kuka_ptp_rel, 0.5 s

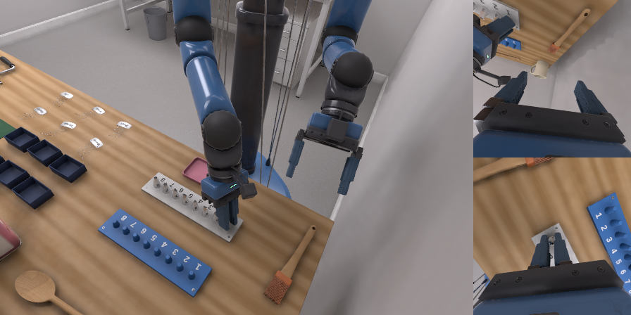R joints -18 11 79 2 -68 152, 553 -55 33, 33 14 -93, 69 -71 14, 14. L joints -11 -8 116 5 -59 -3, 534 107 186, 73 -22 -65, 26 97 -4, 94. Torso joints 788. Base. Camera 870 -71 593, -68 4 -74, -5 99 9

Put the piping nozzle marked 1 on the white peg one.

R: GRIP(35.9)
L: PTP_REL {A1 -0.03, A2 -0.04, A3 0.06, A4 -0.03, A5 0.00, A6 0.03}
